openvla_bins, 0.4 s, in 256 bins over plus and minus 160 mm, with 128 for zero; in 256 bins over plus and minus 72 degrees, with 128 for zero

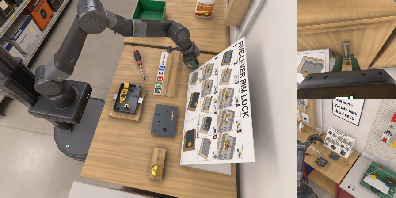R 254 -177 930, 54 49 69, 21 -87 46, 25. Base. Camera 1672, -4 -47 -88

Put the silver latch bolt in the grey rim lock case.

128 131 133 128 128 128 59 128 128 128
